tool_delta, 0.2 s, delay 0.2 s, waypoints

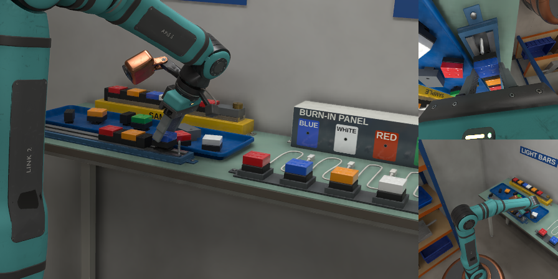R -89 395 1488, -42 88 20, -45 -1 -89, 45. Camera 453, 1 26 97, 100 -5 0

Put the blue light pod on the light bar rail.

R502500513501500500490
